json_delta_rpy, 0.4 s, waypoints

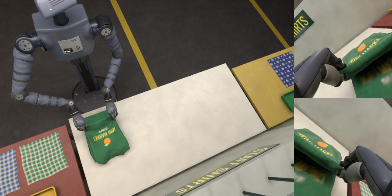R 524 -115 130, 46 7 -88, 87 13 47, 1, tips 19 34 125, 21 52 126, 3 48 126, -12 47 122, -28 49 110. L 513 94 130, 46 -3 -89, -89 4 -46, 3, tips 12 -33 124, 22 -50 126, 1 -51 127, -13 -49 122, -27 -49 109. Base. Camera 905 71 1584, -29 23 -93, 37 92 11

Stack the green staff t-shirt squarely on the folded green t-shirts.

{"right": {"position": {"x": -41.4, "y": -2.0, "z": -31.5}, "rotation": {"roll": 0.1, "pitch": -1.6, "yaw": 0.0}, "thumb": {"thumb_x": 0.6, "thumb_y": 36.5, "thumb_z": -17.7}, "index": {"index_x": -2.0, "index_y": -22.3, "index_z": -10.5}, "middle": {"middle_x": 2.6, "middle_y": -11.5, "middle_z": -6.7}, "ring": {"ring_x": 0.0, "ring_y": -0.2, "ring_z": -0.1}, "little": {"little_x": 0.1, "little_y": 0.0, "little_z": 0.0}}, "left": {"position": {"x": -42.2, "y": -1.6, "z": -30.9}, "rotation": {"roll": 0.2, "pitch": -1.3, "yaw": -0.1}, "grip": 0.00, "thumb": {"thumb_x": 8.1, "thumb_y": -36.5, "thumb_z": -17.0}, "index": {"index_x": -3.9, "index_y": 21.4, "index_z": -10.5}, "middle": {"middle_x": 4.3, "middle_y": 14.6, "middle_z": -7.3}, "ring": {"ring_x": 0.5, "ring_y": 2.0, "ring_z": -0.9}, "little": {"little_x": -0.1, "little_y": 0.1, "little_z": 0.0}}}
